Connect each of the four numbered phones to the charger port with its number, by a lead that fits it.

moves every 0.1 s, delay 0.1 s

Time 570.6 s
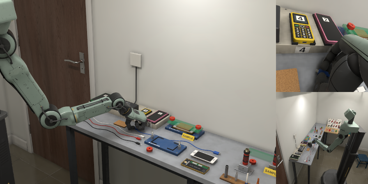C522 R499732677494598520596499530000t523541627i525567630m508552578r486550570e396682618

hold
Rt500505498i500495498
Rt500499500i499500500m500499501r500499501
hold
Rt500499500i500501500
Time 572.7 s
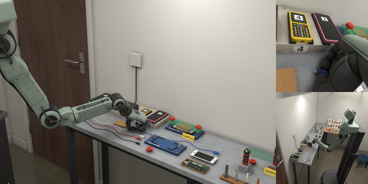C522 R500732676494598520596499530006t523538628i524576630m508552589r487548580e396682618

Ri500502501
R500503500
Rt500497502
Rt500501501i500497500
Rt499503501i500495500
hold
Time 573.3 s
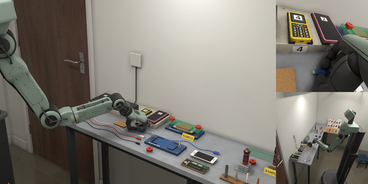C522 R500732676494598520596499530007t523537628i524575630m508552590r486548580e396682618

Ri501495500
Rt500502500i501495500
hold
Rt500499500i500499499
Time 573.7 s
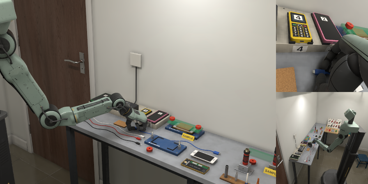C522 R500732676494598520596499530002t522540628i525569631m508552590r486548580e396682618

Rt500503498i500496497m500500497r500501498
Rt501507497i501493496m500499496r500500496
Rt501509497i502492496
Rt501509497i502491496m500500496r500500496
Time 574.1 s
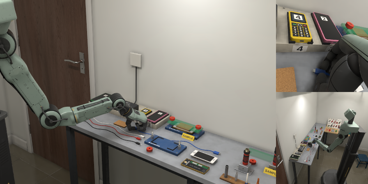C522 R500732676494598520596500530000t523541627i525568629m508552587r486548577e396682618

Rt500509497m500500496r500500497
Rt500509497i501490496m500500496r500500497
Rm500500496r500501497
Rt500510497m500500496r500501497
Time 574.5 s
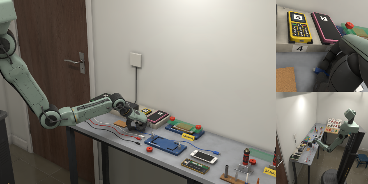C522 R500732676494598520596499530000t523541627i525567630m508551582r487548573e396682618

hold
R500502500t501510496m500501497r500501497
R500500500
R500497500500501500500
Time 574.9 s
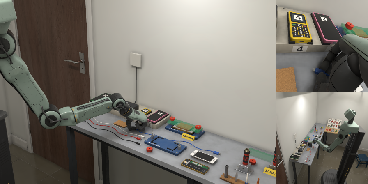C522 R500732676494598520596500530000t523541628i525567630m508552578r486550569e396682618

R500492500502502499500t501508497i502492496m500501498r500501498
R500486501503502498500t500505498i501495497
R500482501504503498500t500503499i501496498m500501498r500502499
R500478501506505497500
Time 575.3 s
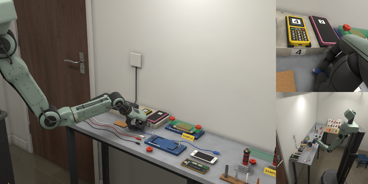C522 R500726676497597524596496526000t522541628i525567631m508553576r486551567e395683617

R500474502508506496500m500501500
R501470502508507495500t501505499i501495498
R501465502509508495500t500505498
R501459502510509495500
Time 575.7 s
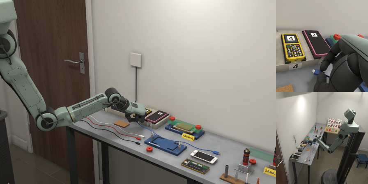C522 R501712677507593536598487514000t523541629i525567631m508554575r486552567e390685615

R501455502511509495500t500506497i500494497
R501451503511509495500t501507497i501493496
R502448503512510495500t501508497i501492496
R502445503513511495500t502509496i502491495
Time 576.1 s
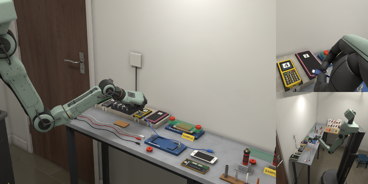C522 R502691679521584550597478496000t522541629i525567631m508554576r486552567e389685615

R502444503512511496500t502511495i502490494
R503442503511510496500i502489494
R503442503510508497500t501512494
R502441502509507498500
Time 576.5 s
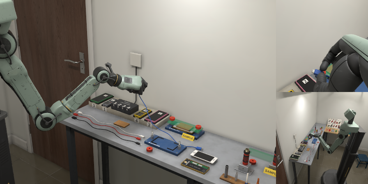C522 R503668680533574558594475479000t522541629i525567631m508554576r486552567e393683619

R501440502508506499500
R500439503507505499500
R500439503505505499500
R499441504504504500500
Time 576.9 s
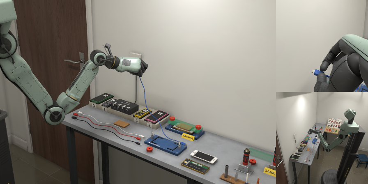C522 R504641682540566563591476468000t522541629i525567631m508554576r486552567e404676627

R496443506504503500500
R492446508504502500500
R488452511503502500500
R484457514502501500500
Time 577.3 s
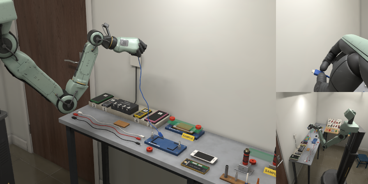C522 R502616684543562565590478462000t522541629i525567631m508554576r486552567e416665637

R479461517
R475466520501500500500
R471471523t502510495i502490494
R467476525501500500500t502511495i502489494
